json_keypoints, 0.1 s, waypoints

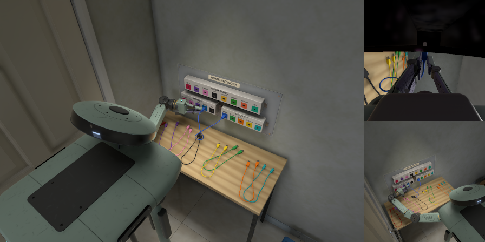R 834 162 187, 24 -97 -1, 4 0 100, 12. Base. Camera -167 -499 1123, 59 48 -65, 59 -81 -6
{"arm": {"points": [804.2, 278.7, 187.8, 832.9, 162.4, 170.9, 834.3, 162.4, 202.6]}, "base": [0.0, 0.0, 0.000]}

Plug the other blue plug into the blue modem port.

{"arm": {"points": [809.3, 279.0, 187.5, 839.2, 162.8, 176.7, 840.0, 162.9, 196.8]}, "base": [0.0, -0.1, 0.000]}
